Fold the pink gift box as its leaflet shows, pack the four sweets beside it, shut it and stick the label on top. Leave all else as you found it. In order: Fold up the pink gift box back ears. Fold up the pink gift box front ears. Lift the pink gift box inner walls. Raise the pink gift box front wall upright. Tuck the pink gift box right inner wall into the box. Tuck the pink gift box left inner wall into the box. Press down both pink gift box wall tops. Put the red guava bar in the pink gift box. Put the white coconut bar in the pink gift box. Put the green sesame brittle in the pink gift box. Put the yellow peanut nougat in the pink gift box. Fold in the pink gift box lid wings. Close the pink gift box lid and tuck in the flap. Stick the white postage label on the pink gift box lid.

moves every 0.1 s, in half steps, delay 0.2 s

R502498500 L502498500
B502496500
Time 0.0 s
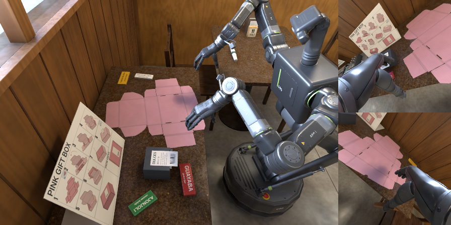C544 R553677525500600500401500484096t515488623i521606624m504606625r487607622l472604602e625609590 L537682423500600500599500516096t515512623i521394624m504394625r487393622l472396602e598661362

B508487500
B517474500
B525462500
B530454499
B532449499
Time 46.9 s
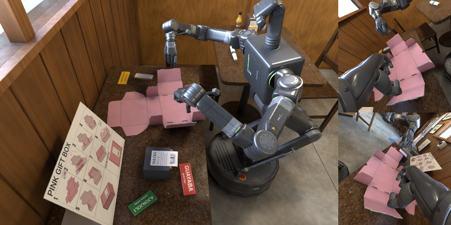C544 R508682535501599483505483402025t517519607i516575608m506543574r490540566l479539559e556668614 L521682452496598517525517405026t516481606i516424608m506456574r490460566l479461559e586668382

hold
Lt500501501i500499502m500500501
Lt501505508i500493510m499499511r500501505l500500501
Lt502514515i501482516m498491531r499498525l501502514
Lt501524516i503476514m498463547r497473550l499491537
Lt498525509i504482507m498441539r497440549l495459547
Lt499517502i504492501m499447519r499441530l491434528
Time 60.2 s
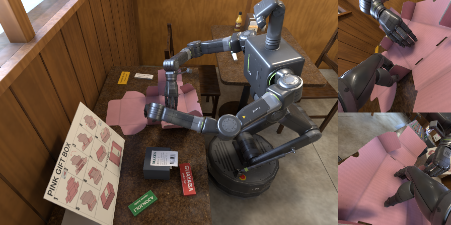C544 R508721496499600499505499400088t515497626i520596627m503604625r488602621l472601604e543683587 L481714459477597513501514401000t515461624i521448625m504448625r487450622l472450610e563676410

L535476507496496525500
L542480508494498527500
L546482509496498527500
L548488509496498527500i500507497m500504498
L548498511496498529500
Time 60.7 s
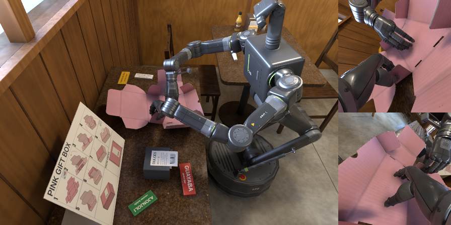C544 R508721496499600499506499400087t515498626i521596627m505604625r488602621l472601604e543683587 L488710460458590507502509400000t515462624i521448624m504449625r487450622l472450610e573678397

L546508511494498529500
Rt500510501m499496501 L542516512496500525500
L538522510495500521500
Rt500509501i499498500 L528522508496500515500
Rt500508501m499497501 L517520506499500506500
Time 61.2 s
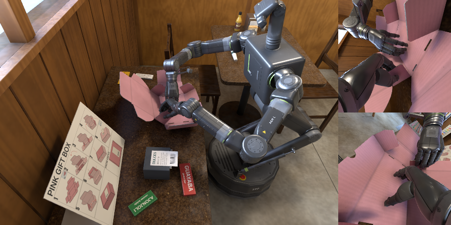C544 R509721496499600499506499400086t515499626i521596627m505603625r488602621l472601604e543683586 L497709461435576502502505400000t513462624i521448625m504449625r487451622l472450610e585682387

Rt500506501i500499500 L509516503500500500500t506480491i499509496
Rt500503501i499500500m499498501
Rt500501500i500501499 Lt507480492
Ri500502500
Rt500503501i500501500
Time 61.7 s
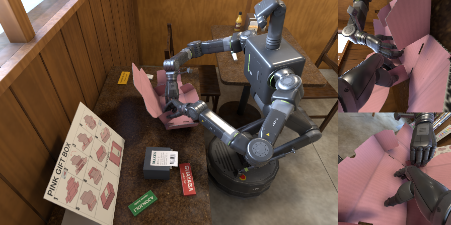C544 R509721496499600499506499400086t515498626i521596627m505603625r488602621l472601604e543683586 L501711462429570501502504400000t512461623i521447625m504449625r487451622l472450610e589684385

Rt500503500
Rt500502500
Rt500504501i500498500m499498501 Lt508480492
Rt500506501
hold
